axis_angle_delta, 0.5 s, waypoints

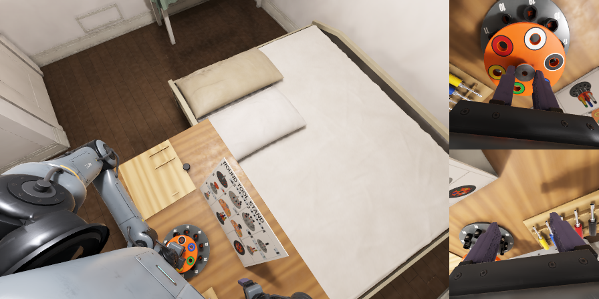R 63 -173 171, -20 15 -97, -60 -80 0, 80. L 6 107 145, 2 -7 -100, 97 24 0, 31. Base. Camera 204 34 1013, 29 22 -93, 61 -79 0

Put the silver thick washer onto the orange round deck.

right position: 0.0 0.0 0.0; rotation: -0.56 0.71 -0.42 0.7
left position: 0.1 -0.2 -0.6; rotation: -0.99 0.14 0.00 1.2; gripper: 0.0
base: 0.0 0.0 0.0
